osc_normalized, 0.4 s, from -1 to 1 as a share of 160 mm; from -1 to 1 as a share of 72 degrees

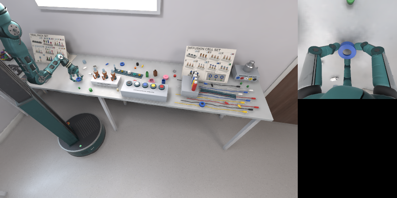R 292 58 30, 0 -1 -100, -62 78 -1, 42, tips 0 -30 152, 25 15 152, -25 15 152. Base. Camera 163 -1189 986, 39 48 -79, 75 -66 -3

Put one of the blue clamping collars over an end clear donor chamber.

[0.027, 0.018, 0.434, 0.001, -0.002, 0.053, 0.63, 0.000, 0.000, 0.000, 0.000, 0.000, 0.000, 0.000, 0.000, 0.000, 0.000, 0.000, 0.000]
